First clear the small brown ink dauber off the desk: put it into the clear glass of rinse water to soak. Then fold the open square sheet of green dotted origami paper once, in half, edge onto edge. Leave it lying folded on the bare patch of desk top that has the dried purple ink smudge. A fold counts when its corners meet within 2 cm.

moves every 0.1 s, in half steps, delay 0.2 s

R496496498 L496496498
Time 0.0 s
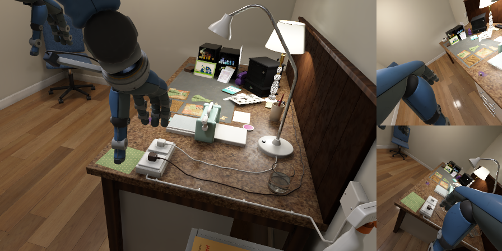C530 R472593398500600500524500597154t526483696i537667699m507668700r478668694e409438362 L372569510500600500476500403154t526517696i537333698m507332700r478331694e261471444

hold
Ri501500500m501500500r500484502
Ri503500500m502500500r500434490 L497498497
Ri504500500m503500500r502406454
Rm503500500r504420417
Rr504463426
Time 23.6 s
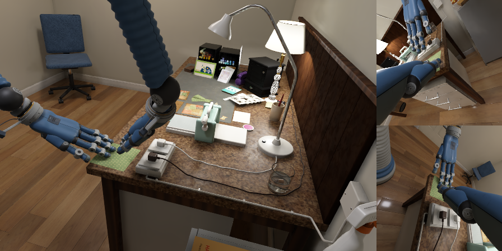C530 R483644439536593508425523562046t592665618i547729654m508745663r469731655e445475390 L390671466501598519401504489045t592335618i547271654m508256663r470269655e275536465

R479562504e537562514 L470500498m500501501
R490548502e533554510 L488500497498500504500
R498536499
R502522496 L497492497i500499500m500501501
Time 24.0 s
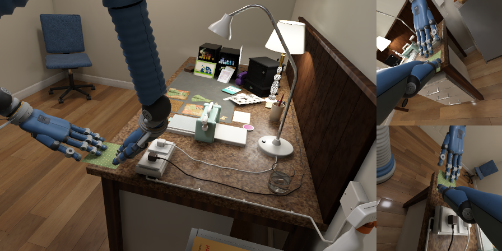C530 R478658440536593508425524562046t592665618i547729654m508745663r469731655e452484392 L383671466501598520401504486045t592335618i547271654m508256663r470269655e266537467

L497476497
Ri501499501m501498501 L491470500m500500501
L478470506i500499498m500499499
Ri502498502 L456484511499498502500i501498497
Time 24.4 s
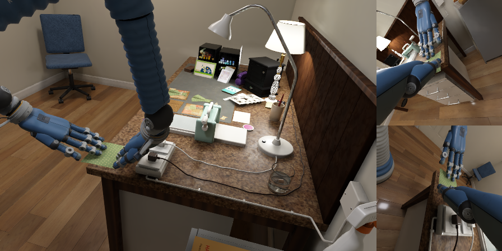C530 R478662441534594511424520562047t592665618i546730653m507746661r469731655e457489391 L382669466500598520401503486045t592335618i547270654m508257664r470269655e266535467

Rm501498502 L439494515e457492508
L429500517i500498497e446500509
Ri502498502 L425504517499498502500i500498497e440502508
L442502514e461500505
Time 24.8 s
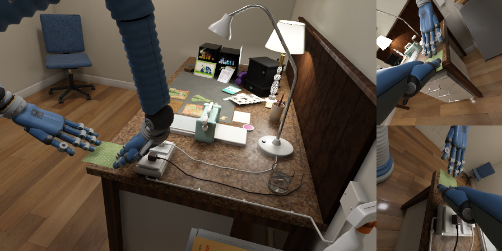C530 R478662441534594511424520562046t592665618i546730653m507745662r469731655e457489391 L375667468499598520401502485045t592335618i547271655m508256663r470269655e261531468

R500500496i502498502 L467500505499498502500i500498497e487496501
Ri502498503m501499502 L491498500i501496495e512492499
Li501496495
hold
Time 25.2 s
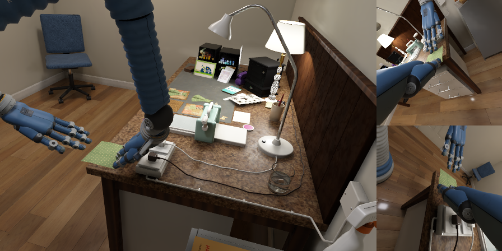C530 R478662441534594511425520562046t592665618i547729653m508745662r469731655e457489391 L366667470500598519401503484044t592335618i546274659m508256663r470269655e250532469

hold
hold
Ri502497503
L496496498
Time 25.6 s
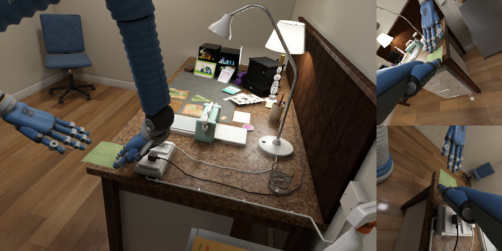C530 R478662441533594511424519562046t592665618i547729654m508745663r469731655e457489391 L366667470499598519401502484045t592335618i547272656m508256663r470269655e251531469

Rm501499501
Ri501498502
hold
L497498497
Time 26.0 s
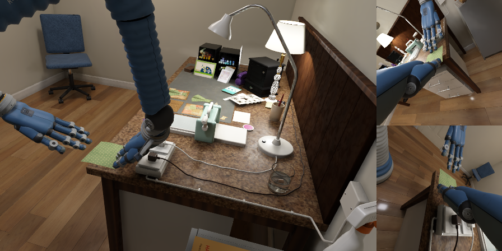C530 R478662441533594511424519562045t592665618i547729654m508744663r469731655e457489391 L365667470499598519401502484045t592335618i547272656m508256663r470269655e251531469

hold
L496504498
L498526499
L497550501
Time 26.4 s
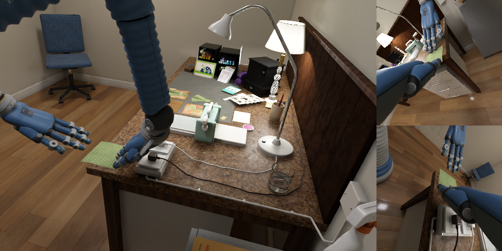C530 R478662441533594511424519562045t592665618i547729654m508745663r469731655e457489391 L365667470499598519401502484045t592335618i547272656m508256663r470269655e251531469

L499566502
Rm501500501 L504564502e513568499
L518540495e521552498
L532514488e535528496
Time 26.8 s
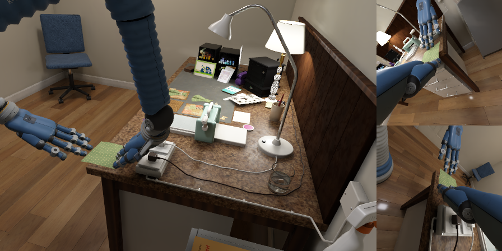C530 R478662441533594511424519562045t592665618i547729654m508745663r469731655e457489391 L366677470498598519401501484045t592335618i547272656m508255662r470269655e252537469

Rm500499500 L539490486e542506494
L533476488e535490496
Ri501498503 L518464495
Rm500499500 L506454496
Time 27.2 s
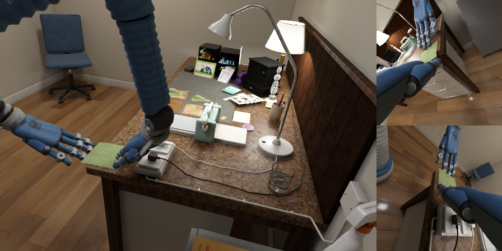C530 R478662441533594511424520562046t592665618i547729654m508745662r469731655e457489391 L371680469498598519401501484045t592335618i547272656m508255662r470269655e257543469

Ri501497503m500499501 L508448497
L513448495
L514450493e525454493
L514448493e520454494
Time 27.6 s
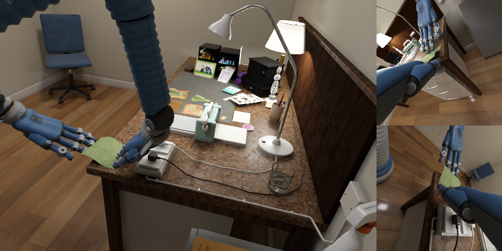C530 R478662441533594511424520562045t592665618i547729654m508744662r469731655e457489391 L374672468499598519401502484045t592335618i547272656m508255662r470269655e259537468

Rm499500500 L516448494
L521452492
L526456490
Rm499500500 L529458489
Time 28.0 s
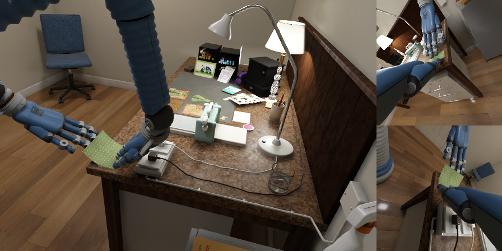C530 R478662441533594511424520562045t592665618i547729654m508745662r469731655e457489391 L377663468499598519401502484045t592335618i547272656m508255662r470269655e261529467

L533460488
L536464487e541474485
Ri502498504m500500501 L539468486
L541474487
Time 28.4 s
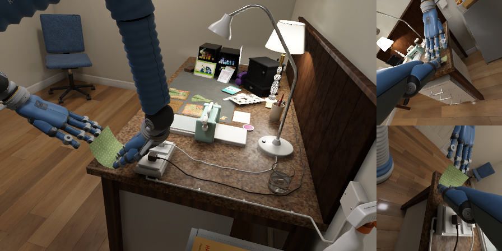C530 R478662441533594511424520562046t592665618i546729654m507745662r469731655e457489391 L383656466498598519401502484045t592335618i547272656m508255662r470269655e267521465

Ri502497504 L545478487
Ri502493507 L548484486
Ri501492509 L547490483
Ri502499500 L544498484e546510485
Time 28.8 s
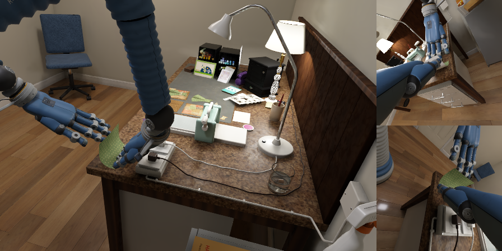C530 R478662441533594511424519562045t592665618i546728656m507745663r469731655e457489391 L391652464498598519401501484045t592335618i547272656m508255662r470269655e275517462

Ri503501497 L536508487e536526492
Ri503502496 L526522492e528538497
Ri503502496 L511534496e514548504
Ri503502496 L496542498e505556509
